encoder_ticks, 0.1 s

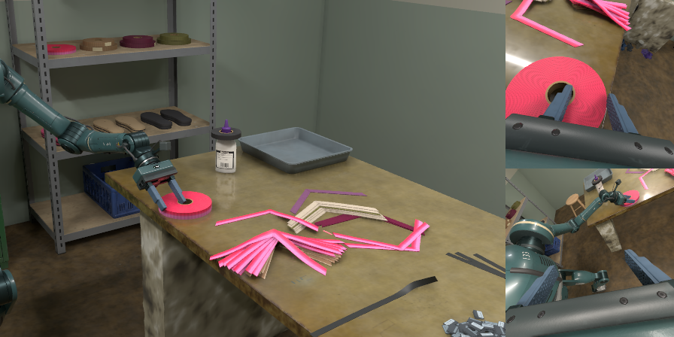R joints 82 35 -37 101 -55 89 -6, 375 -62 407, -20 81 -55, 96 5 -28, 110. L joints 15 43 8 81 -138 52 -3, 573 539 29, 77 12 -63, 17 -99 1, 56. Torso joints 294. Camera 1896 -177 705, -75 56 -36, 59 81 3
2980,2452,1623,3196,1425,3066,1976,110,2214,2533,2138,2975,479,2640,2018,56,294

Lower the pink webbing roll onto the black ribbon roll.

2979,2452,1623,3196,1425,3066,1976,110,2223,2550,2142,3000,475,2677,2040,43,294
